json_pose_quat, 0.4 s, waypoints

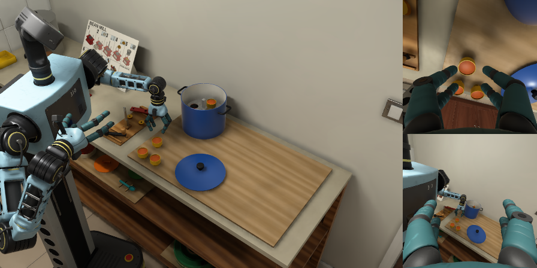R 296 -118 591, -7 99 -10, 96 10 27, 112, tips 19 -66 131, 19 66 131, -19 66 131, -19 -66 131. L 237 411 120, 1 -12 -99, 100 6 0, 42, tips 19 29 131, 19 -29 131, -19 -29 131, -19 29 131. Base. Camera 934 -869 1363, -26 70 -66, 94 35 0
{"right": {"position": [0.296, -0.118, 0.591], "rotation": [0.424, -0.424, -0.609, -0.520], "gripper": 0.112, "thumb": [0.019, -0.066, 0.131], "index": [0.019, 0.066, 0.131], "middle": [-0.019, 0.066, 0.131], "ring": [-0.019, -0.066, 0.131]}, "left": {"position": [0.237, 0.411, 0.120], "rotation": [0.047, 0.683, 0.728, -0.040], "gripper": 0.042, "thumb": [0.019, 0.029, 0.131], "index": [0.019, -0.029, 0.131], "middle": [-0.019, -0.029, 0.131], "ring": [-0.019, 0.029, 0.131]}, "base": [0.000, 0.000, 0.000]}

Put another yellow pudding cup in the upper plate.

{"right": {"rotation": [0.423, -0.424, -0.609, -0.520]}, "left": {"position": [0.227, 0.397, 0.102], "rotation": [0.050, 0.679, 0.731, -0.044], "index": [0.019, -0.029, 0.130], "middle": [-0.019, -0.030, 0.131], "ring": [-0.019, 0.028, 0.131]}, "base": [-0.001, 0.000, 0.000]}
